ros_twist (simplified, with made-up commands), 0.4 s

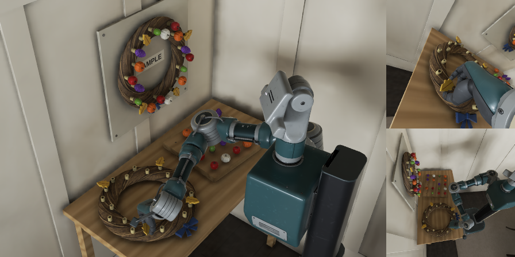R 447 131 73, 2 -1 -100, 93 -37 3, 22, tips 15 22 124, 15 73 126, 6 44 66, -10 41 59, -21 41 53. Base. Camera -247 903 1317, 43 -65 -62, -83 -56 0

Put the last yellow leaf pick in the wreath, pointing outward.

twist: {linear: {x: 0.000, y: 0.000, z: 0.007}, angular: {x: 0.00, y: 0.00, z: 0.00}}
gripper: {position: 0.027}
thumb: {thumb_x: 0.000, thumb_y: -0.011, thumb_z: 0.000}
index: {index_x: 0.000, index_y: 0.016, index_z: 0.001}
middle: {middle_x: 0.000, middle_y: 0.000, middle_z: 0.000}
ring: {ring_x: 0.000, ring_y: 0.000, ring_z: 0.000}
little: {little_x: 0.000, little_y: 0.000, little_z: 0.000}
cmd_vel: {linear: {x: 0.000, y: 0.000}, angular: {z: 0.000}}
